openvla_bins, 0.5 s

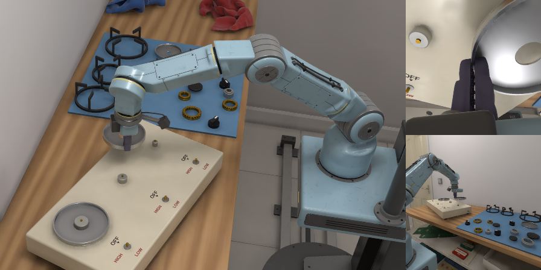R -197 26 1683, -11 76 64, -24 -65 73, 2. Base. Camera 1252, 9 -76 -64

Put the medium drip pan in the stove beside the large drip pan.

123 156 105 128 128 128 0 128 128 128
